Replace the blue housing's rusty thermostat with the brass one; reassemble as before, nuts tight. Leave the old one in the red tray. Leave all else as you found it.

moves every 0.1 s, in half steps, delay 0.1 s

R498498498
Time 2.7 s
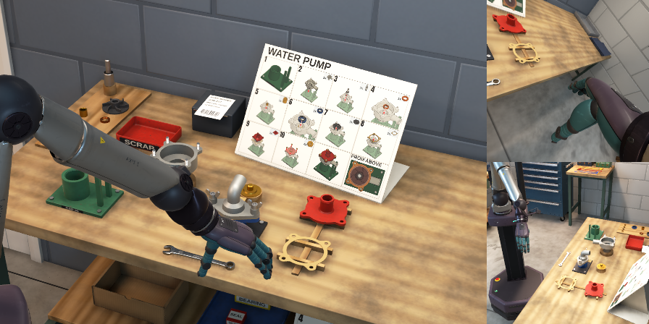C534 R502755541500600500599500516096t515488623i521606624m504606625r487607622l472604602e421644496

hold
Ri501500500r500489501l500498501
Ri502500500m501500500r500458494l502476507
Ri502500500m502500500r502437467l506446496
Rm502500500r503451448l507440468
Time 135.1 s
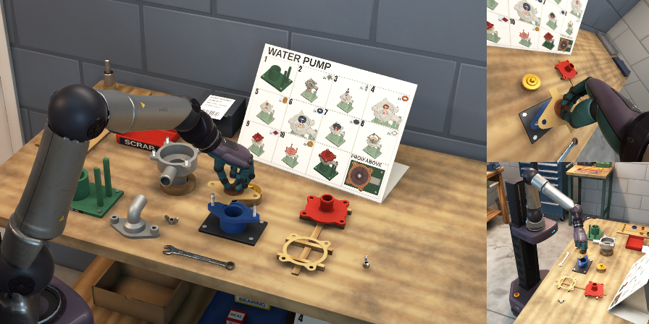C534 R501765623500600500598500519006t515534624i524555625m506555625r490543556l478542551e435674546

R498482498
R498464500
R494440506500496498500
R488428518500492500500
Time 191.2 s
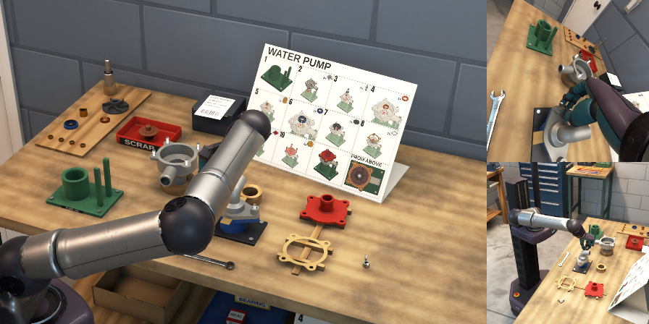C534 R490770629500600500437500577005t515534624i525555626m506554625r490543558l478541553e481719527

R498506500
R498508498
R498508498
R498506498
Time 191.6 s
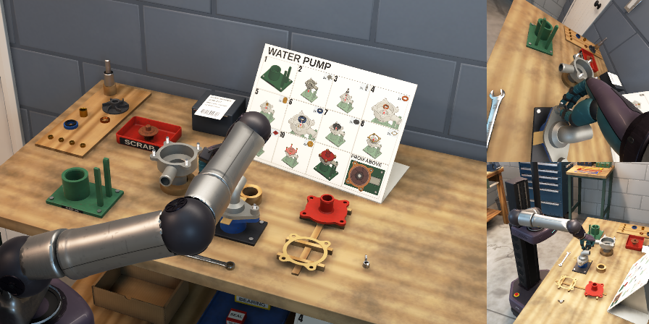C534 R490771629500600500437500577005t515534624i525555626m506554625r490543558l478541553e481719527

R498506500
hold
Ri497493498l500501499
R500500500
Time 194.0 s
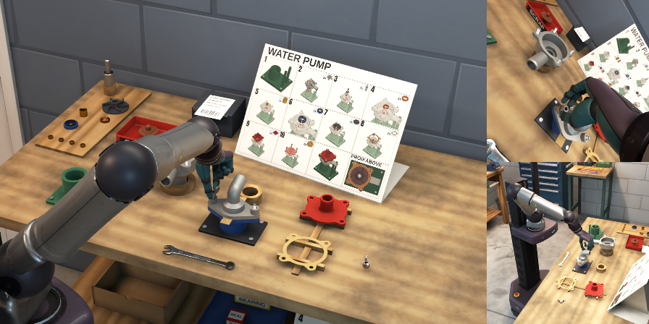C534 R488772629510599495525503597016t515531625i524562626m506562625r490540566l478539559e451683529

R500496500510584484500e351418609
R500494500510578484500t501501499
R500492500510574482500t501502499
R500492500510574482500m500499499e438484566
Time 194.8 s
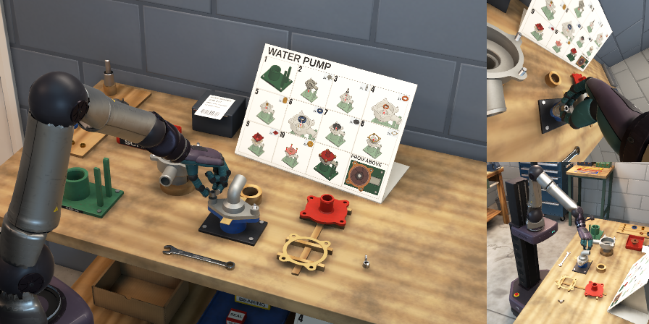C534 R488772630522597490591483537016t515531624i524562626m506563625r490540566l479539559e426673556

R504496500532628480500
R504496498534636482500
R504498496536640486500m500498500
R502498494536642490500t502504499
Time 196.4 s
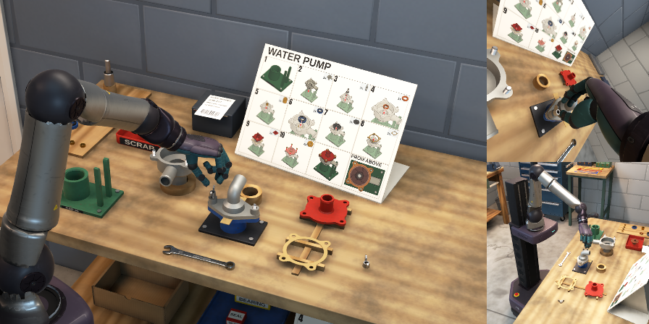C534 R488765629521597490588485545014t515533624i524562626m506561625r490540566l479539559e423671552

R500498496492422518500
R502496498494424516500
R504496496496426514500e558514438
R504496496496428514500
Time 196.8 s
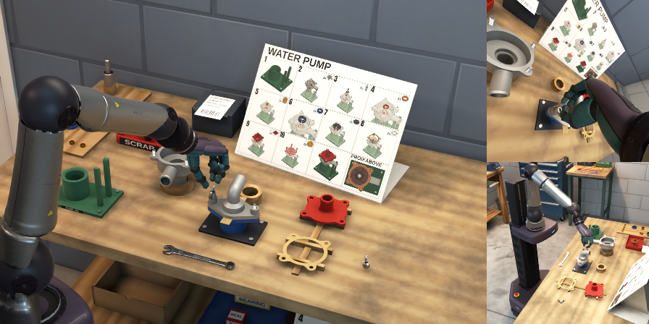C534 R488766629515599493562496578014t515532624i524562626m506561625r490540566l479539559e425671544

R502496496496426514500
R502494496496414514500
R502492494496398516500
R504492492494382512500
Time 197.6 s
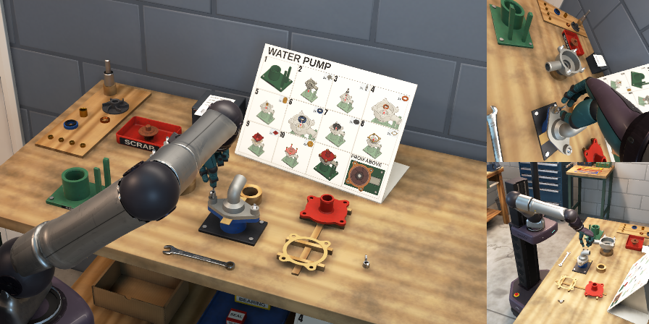C534 R488765628512599495448511585014t515532624i524562626m506561625r490540566l479539559e471702526

R498532496482404498500
R498546498492468500500
R498540498506544500500e492494468
R496524500516602504500
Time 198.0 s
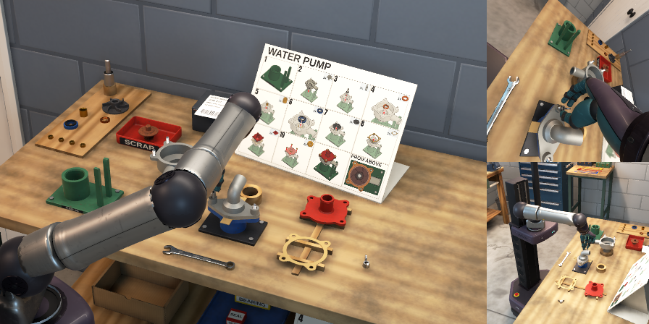C534 R489770628515599494424515564014t515532624i524562626m506561625r490540566l479539559e477709533

R498510500522638506500
R498504502522648506500
R498504504518642500500
R498504504514632492500t501500501
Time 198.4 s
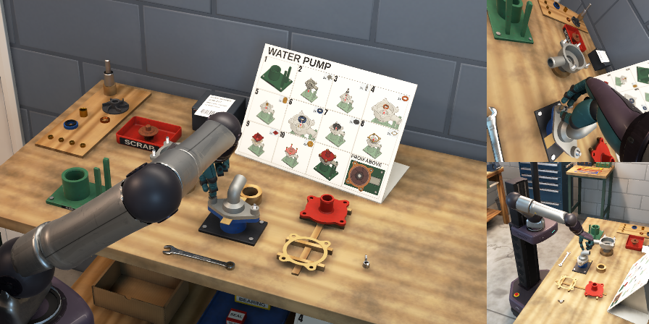C534 R488772628508600495489505599016t514531624i524562626m506562625r490540566l479539559e462693524

R498502502512614488500
R498498500510594484500
R500494500510578484500t502502500e362432597
R500492500508568484500
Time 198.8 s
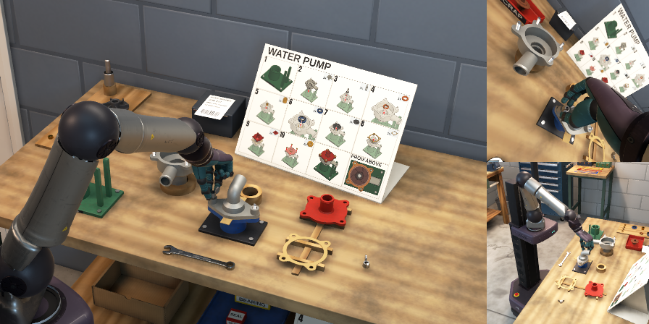C534 R488773629512599494545500589017t514531625i524562626m506563625r490540566l479539559e435674541

R500492500508564486500e412474570
R498492500508566484500t501502499e432486562
R500492502510570484500t501502499m500498500
R500494502512574482500m500497499
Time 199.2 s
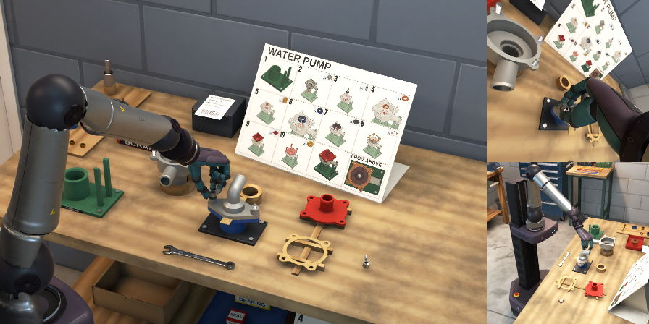C534 R488773629517598492574493567016t515532624i524562626m507564626r490540566l479539559e424671551

R502494502514574480500
R504494502518590478500
R504494502524614478500m499496499
R504496500530634478500
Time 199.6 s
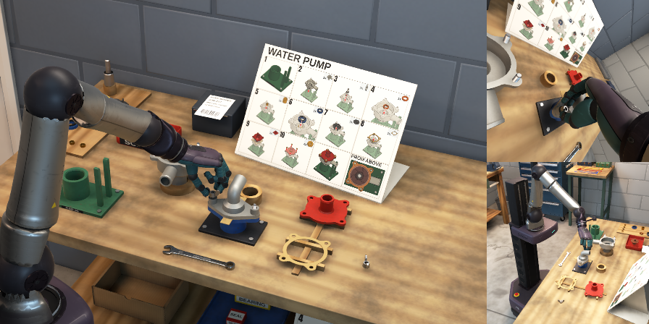C534 R489772630523597491595479524016t515531625i524562626m506562626r490540566l479539559e424673561

R504496498536646480500t501503500m499497499
R502498496538652484500t501504499m500498499
R502498494540654490500t502505499m500499499
R500500496532624496500
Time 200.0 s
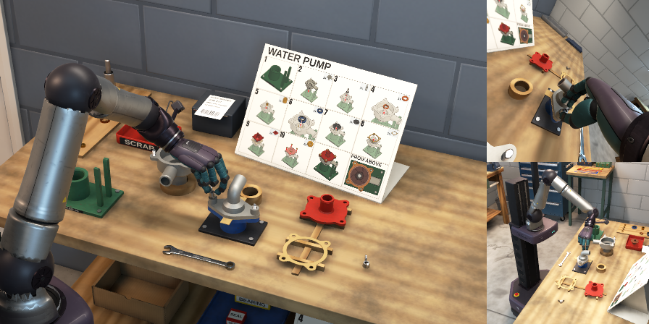C534 R490771629525596491578474443016t514530625i524562626m506560625r490540566l479539559e429681578

R500500496520578500500t503505499
R498488498500508502500
R498468498482438504500m500499500
R496458500470386506500
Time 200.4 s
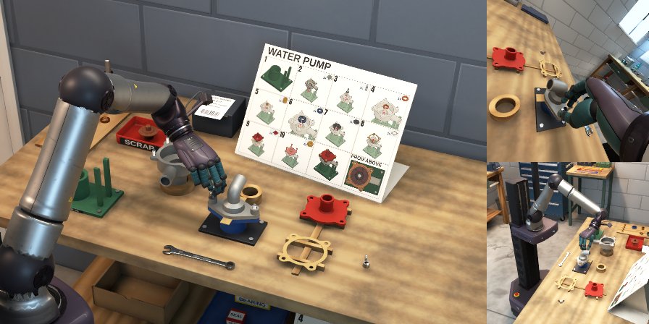C534 R490770630524597490565477428013t516533624i524562626m506561625r490540566l479539559e430683581

R494464500464360510500m500501500
R492480498462350514500t499499500
R492492498462348516500t499497500
R492498496468362518500
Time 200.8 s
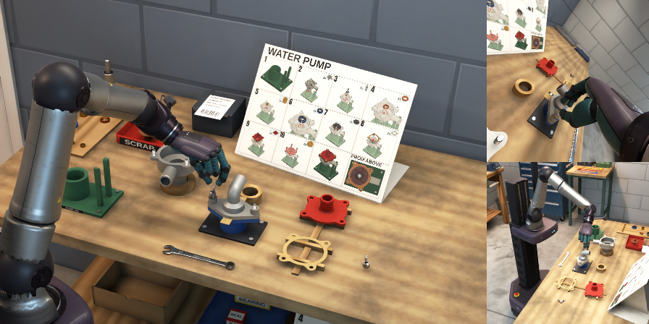C534 R489765630524596490597475501013t516533624i524562626m506561625r490540566l479539559e422673563

R494498496478388518500t499498500
R496498496486410516500
R498498496490424516500
R500498496492430516500e512498456
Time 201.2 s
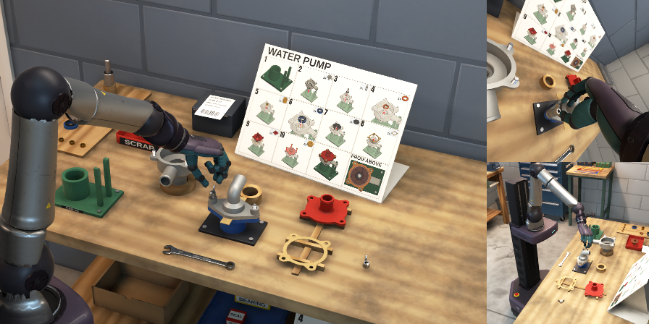C534 R488766629520598491582488556015t515532624i524562626m506561625r490540566l479539559e418670552

R502496496494432514500
R504494496496434514500
R504496496496434512500
R502496496496434512500
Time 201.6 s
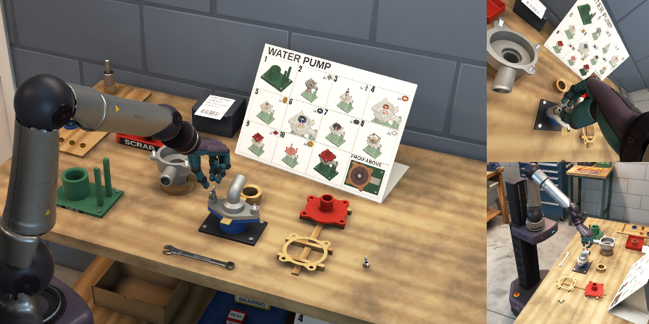C534 R488766629514599494557497582015t515532624i524562626m506561625r490540566l479539559e424671545

R502498496496426514500e614538419
R500496494494406516500
R502494492494384516500
R502492492490364508500
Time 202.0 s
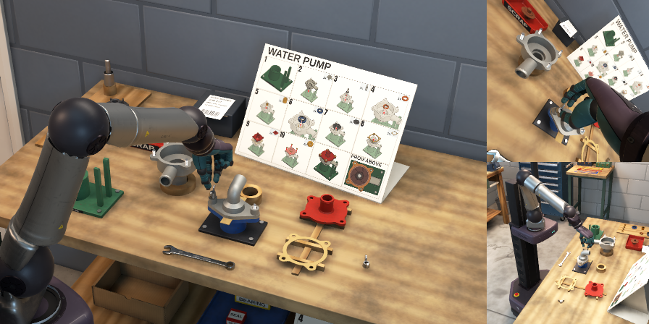C534 R488766629509599495513504599015t515532624i524562626m506562625r490540566l479539559e444679532

R502494492486352502500
R502498492480344496500
R500500494476350494500
R500502494480390496500
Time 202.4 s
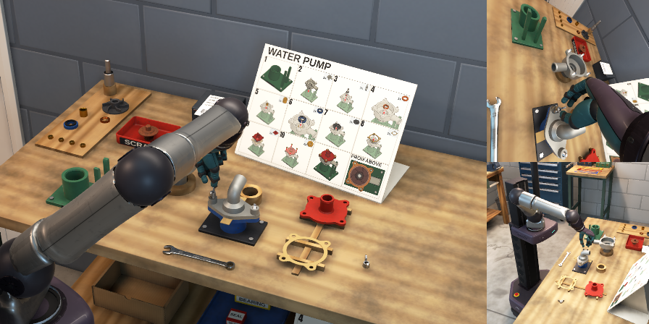C534 R489765628514599495436513576015t515532624i524562626m506562625r490540566l479539559e468698532

hold
R498502496
R498502498496492500500
hold
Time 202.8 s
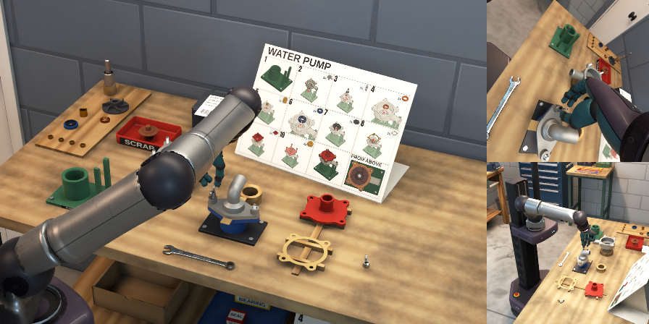C534 R489765628516599494418517555015t515532624i524562626m506562625r490540566l479539559e472702537

hold
R498500498500500500500
R498510498
R498534498
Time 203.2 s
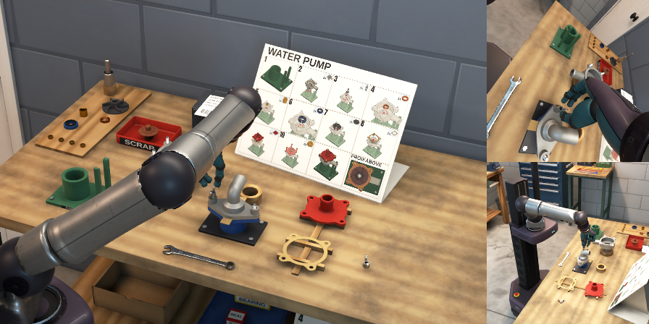C534 R488765628516599494418517555015t515532624i524562626m506562625r490540566l479539559e472702538

R498544498504526500500e504506478
R498536500512572502500
R498518500520616504500
R498504502524644506500
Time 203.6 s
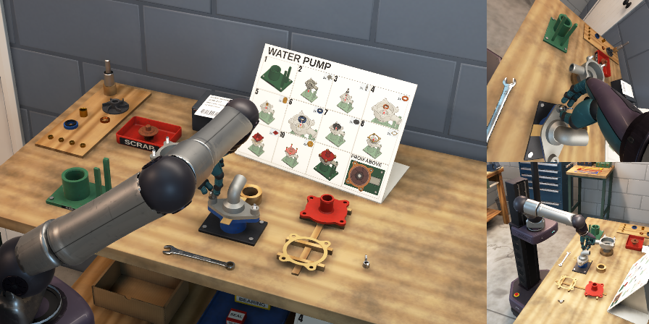C534 R488771628513599494438513577015t515532624i524562626m506562625r490540566l479539559e470700532

R498502502522648504500
R500502502518638498500
R500502502514626490500
R500500502510606486500t501501501
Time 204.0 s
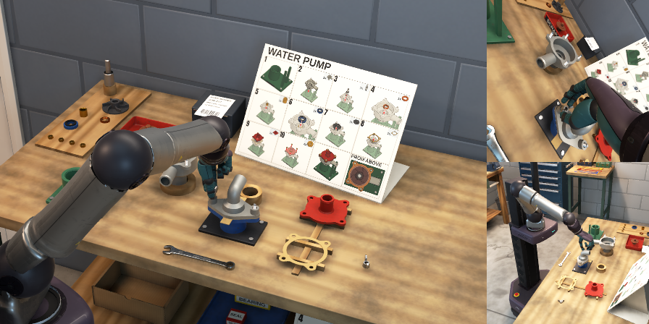C534 R488773629508599495510504599016t514531624i524562626m506562625r490540566l479539559e448681533

R500496500510586486500t501502501e358432589
R500492500508570486500m501499500e386456577
R500492500508562486500e408472566
R498494502506560486500m500498500e424482560
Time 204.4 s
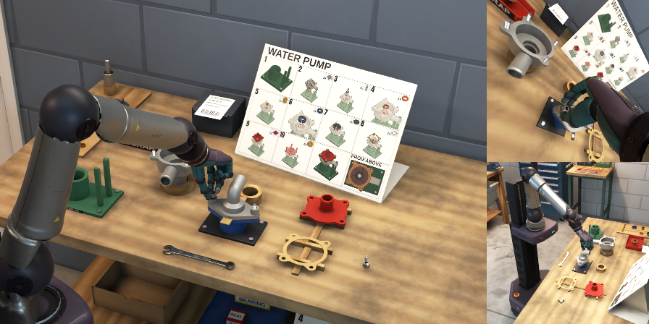C534 R488773629513599494552498585016t515531625i524562626m507563626r490540566l479539559e429672546

R498494502508562486500
R500496500510564486500t502502499
R500496500510568484500
R502496500512570482500t502502499m499497499
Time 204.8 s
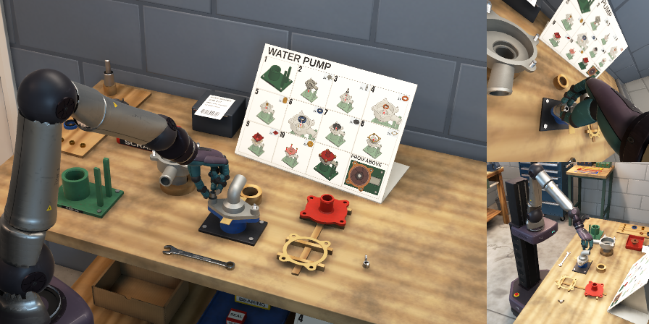C534 R488773629518598492578491562015t515532625i524562626m507563626r490540566l479539559e420671555

R502494502512574480500
R504494502520596480500m500496498
R504494502526620478500
R504496500534640480500
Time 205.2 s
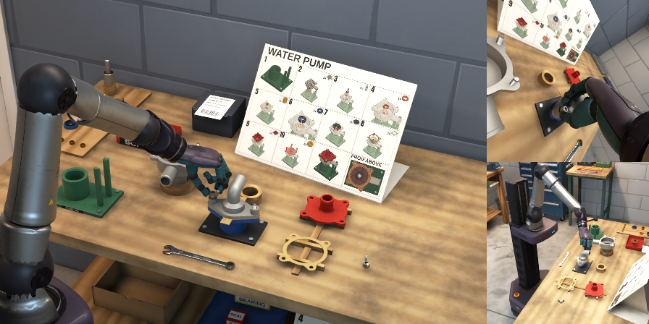C534 R489772630524597490596478517016t515531625i524562626m507561625r490540566l479539560e420673565

R502498498536650482500e537552610
R502498496538652486500t501504499
R502500494538646492500m499500500
R500500496528606496500t502505499m499501500
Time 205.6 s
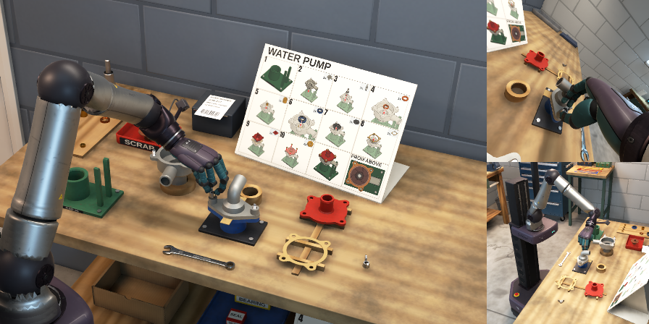C534 R490771630525596491574475437015t514531624i524562626m506560625r490540566l479539560e425681581

R500498496514554500500
R498480498492478502500t503504499
R496462498476416504500
R494458500466374508500m501500500
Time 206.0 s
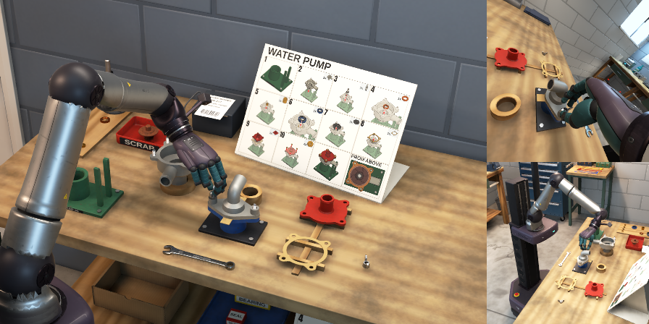C534 R490769630524597490569476432014t516533624i524562626m506561625r490540566l479539560e425681582

R494470498462356512500e461438382
R494486498462350516500t499498501
R494496498464352518500
R492498496472372518500
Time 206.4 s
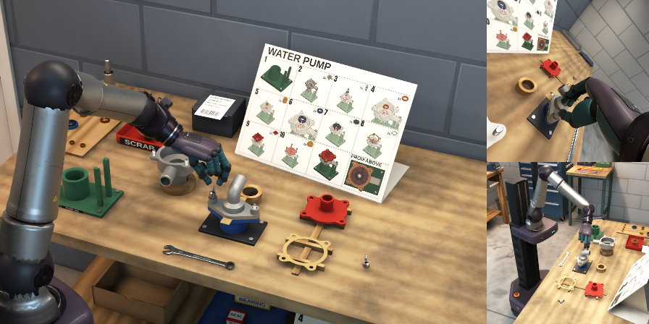C534 R489766630524597490597477509014t516533624i524562626m507562625r490540566l479539560e419672563

R494498494480398516500t499499500
R496498496488420516500
R500498496492430516500
R500498496494434516500
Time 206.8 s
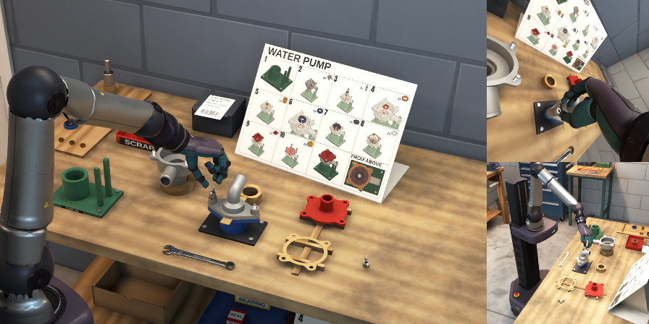C534 R488766629519598491581489558015t515532624i524562626m507562625r490540566l479539560e417670553

R502496496494436514500
R504494496496436512500e546504454
R504496496496436512500
R502496496496436512500
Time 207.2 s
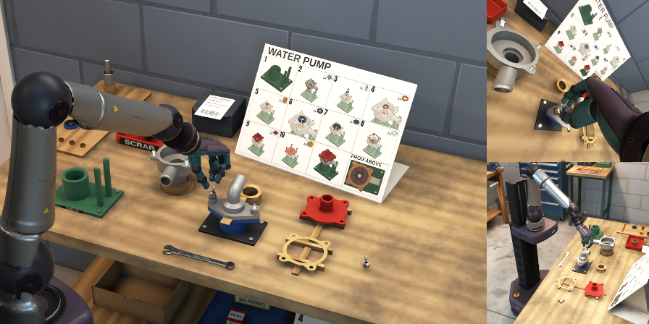C534 R488766629514599493556497583015t515532624i524562626m507562625r490540566l479539560e422670547

R500498496496428512500
R500496494496410514500e634554413
R502494492494388514500
R504492492490368510500e668598435
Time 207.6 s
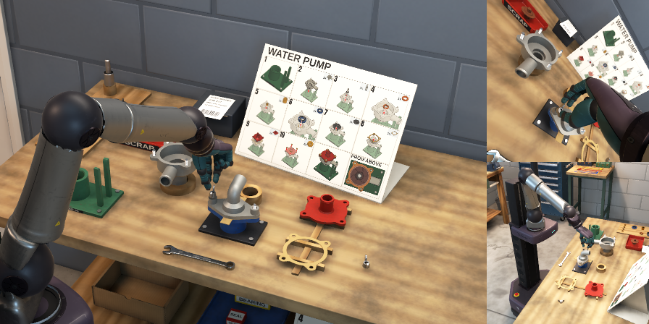C534 R488766629509599495513504599015t515532624i524562626m507562625r490540566l479539560e441677535

R502494492486354502500
R500498494480346496500
R500504494476348494500
R500524494480386496500
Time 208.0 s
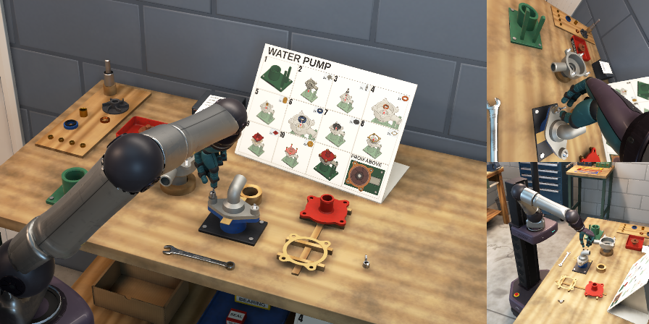C534 R488765628514599495437513577015t515532624i524562626m507562625r490540566l479539560e464693534

R500544496488440498500
R498546496500516502500
R498530498512582504500
R498514500520628506500
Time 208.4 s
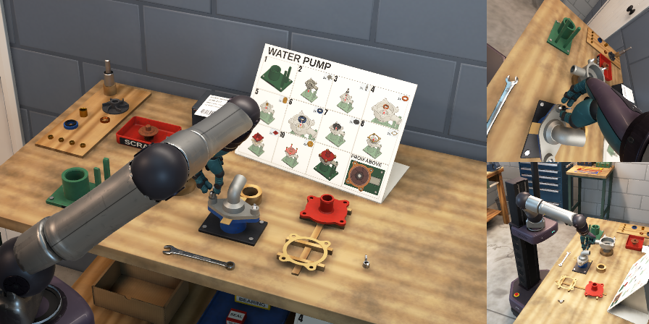C534 R488771628514599494430514570015t515532624i524562626m507562625r490540566l479539560e467696536

R498504500522648508500
R500502502520642502500
R500504502514630496500m499499500
R498502502510616490500
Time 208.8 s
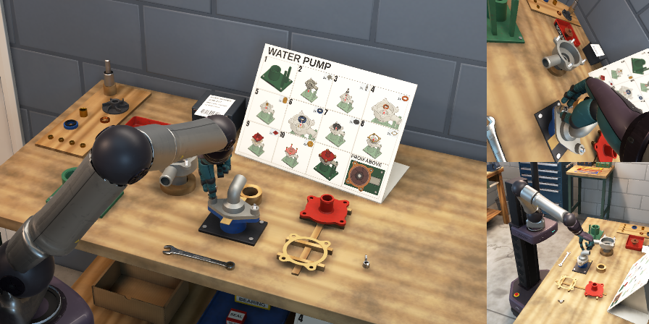C534 R488772629508600495499505600016t514531624i524562626m507563625r490540566l479539560e449681534

R498500502510598486500e362432577
R500494500508578484500t502501500
R500494500508566486500t502502500e404470562
R500494500506558486500m500498500
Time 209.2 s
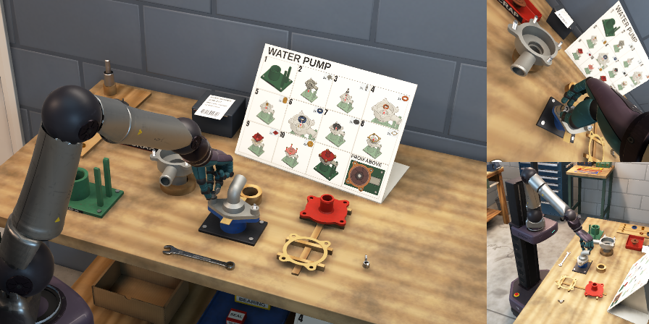C534 R488773629513599494546500589016t515531624i524562626m506563626r490540566l479539560e429672546

R498496500506558488500e430488554
R498496502508558486500
R498496500510562486500m500497499
R500496502510562484500
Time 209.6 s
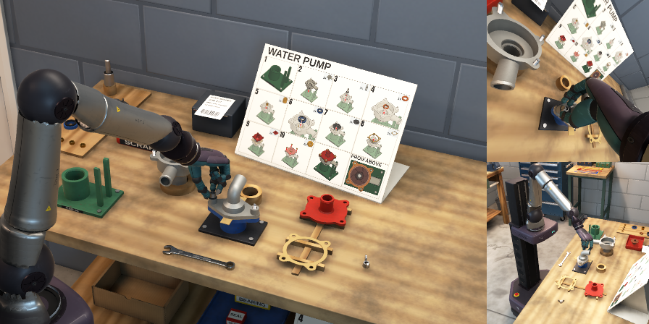C534 R488773629517598492572493569016t515532625i524562626m506563626r490540566l479539560e419671555

R500494502510564484500
R502494502510566482500
R504496502516586482500m500497498
R504496500524612480500m500497498
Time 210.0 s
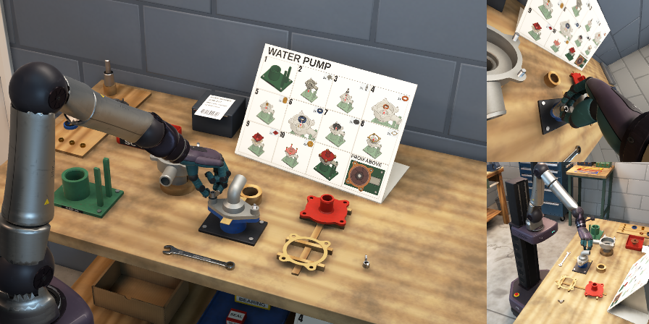C534 R489772630522597490591483538016t515531625i524562626m506562626r490540566l479539560e416672562

R504496500532634480500
R504496498536646480500e525548610
R504498496538652484500t502503499
R502498494538652490500t502504499
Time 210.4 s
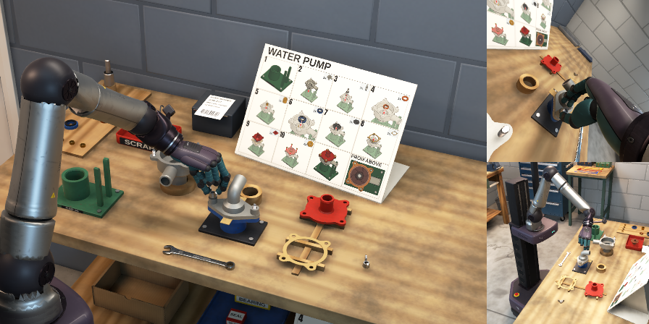C534 R490772630525596490588473461017t514529625i524562626m506560624r490540566l479539560e419678579

R500500494530620496500t503505498
R498500496518572500500m500501501
R498486496500500502500t503504499
R496466498482432504500
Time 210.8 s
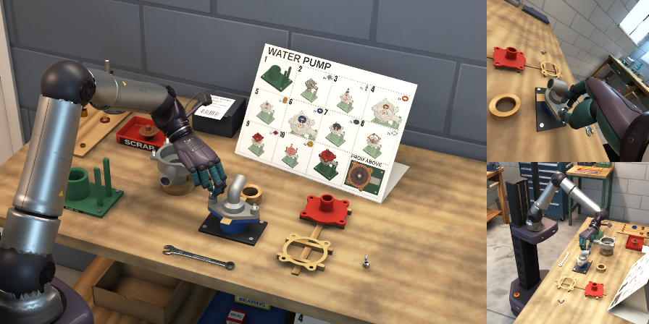C534 R490771629523597490558478421015t515532624i524562626m507562625r490540566l479539560e422684587

R496458500470384506500
R494466500462360510500t501503500
R494482500462350514500t499499501
R494494498462348518500t498498501
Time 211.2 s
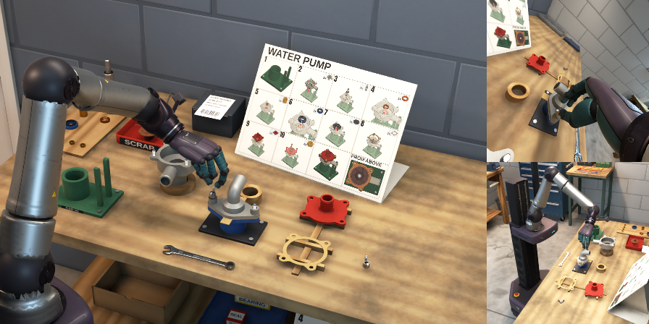C534 R489766630525596490595474481012t517534624i524562626m506561625r490540566l479539560e416675572

R492498496470366518500
R494498494480394516500t499498500
R496498496488418514500
R498498496490430514500
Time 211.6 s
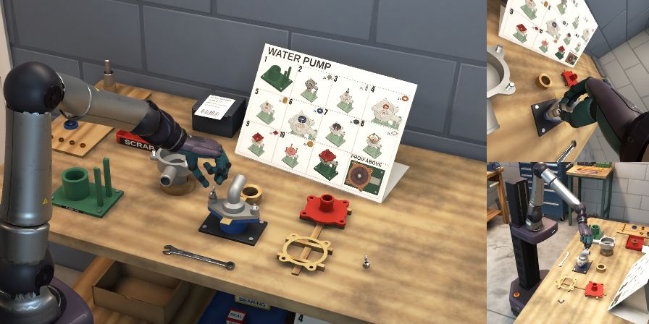C534 R488766630521597491587485546015t515532624i524562626m506561625r490540566l479539560e414670557

R500498496492436514500
R502496496494438514500
R504494496496440512500
R504496496496440512500
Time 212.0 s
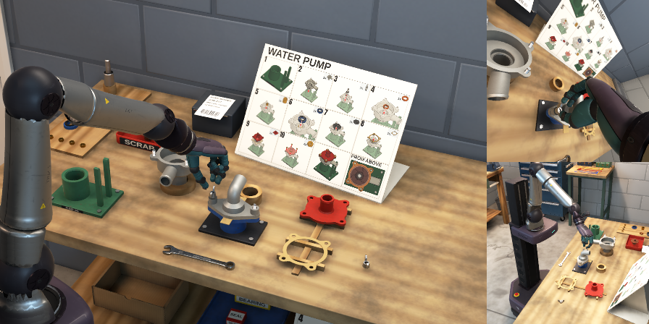C534 R488766629516598493567495574015t515531624i524562626m506561625r490540566l479539560e417670552

R502496496496440510500
R500498496496440512500e568512452
R500496496496432512500
R502498494496414514500
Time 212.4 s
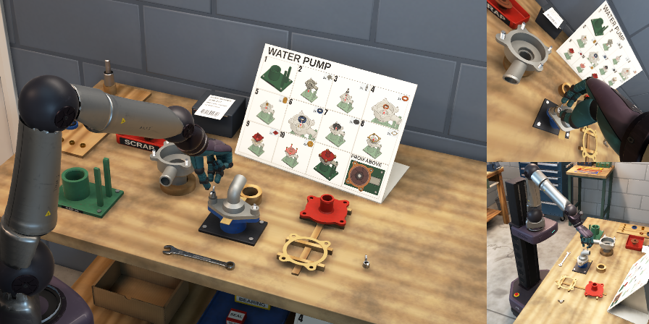C534 R488766629512599494539501592015t515531624i524562626m506561625r490540566l479539560e426671545

R502494494496396514500
R502494494492374510500
R500494492486360502500
R500498492480348496500
